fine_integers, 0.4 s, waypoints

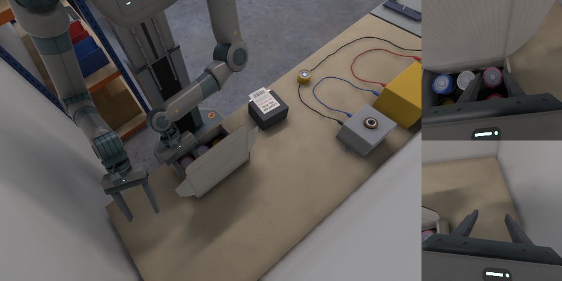R 466 -396 112, 52 -21 -83, -38 -93 0, 80. L 458 -177 49, 59 1 -81, 1 -100 0, 61. Base. Camera 818 -243 908, -46 19 -87, 60 79 -14
46633,-39581,11212,28493,-5566,8697,7950,45793,-17746,4905,-29844,-135,-9730,6075,0,0,0

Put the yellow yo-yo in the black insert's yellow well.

46579,-39613,11149,28459,-5564,8723,7950,45793,-17746,9905,-29845,-124,-9758,6075,-17,-14,0
